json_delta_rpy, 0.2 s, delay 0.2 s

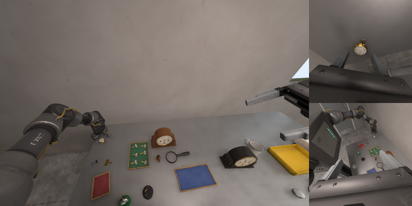R 365 -248 607, -3 86 -52, 100 3 -2, 110. L 591 516 44, 13 28 -95, -91 42 0, 66. Base. Camera 140 11 789, 80 10 -60, 12 -99 0

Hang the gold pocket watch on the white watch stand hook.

{"left": {"position": {"x": 1.5, "y": 2.6, "z": -8.7}}}
